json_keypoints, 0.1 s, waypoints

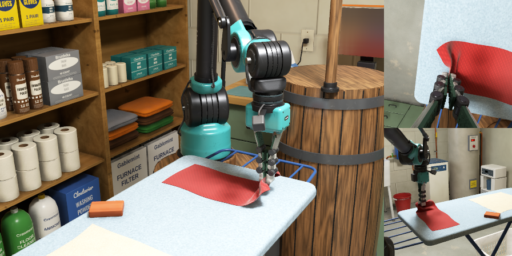R 188 482 931, -1 1 -100, 70 -71 -2, 3. Camera 525 1386 1374, -18 -93 -33, -98 19 -2
{"arm": {"points": [189.6, 480.5, 1050.7, 179.9, 489.9, 931.0, 195.9, 473.8, 930.6]}}

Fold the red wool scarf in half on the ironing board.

{"arm": {"points": [242.1, 423.2, 1059.8, 226.5, 438.7, 941.2, 244.2, 420.9, 939.2]}}
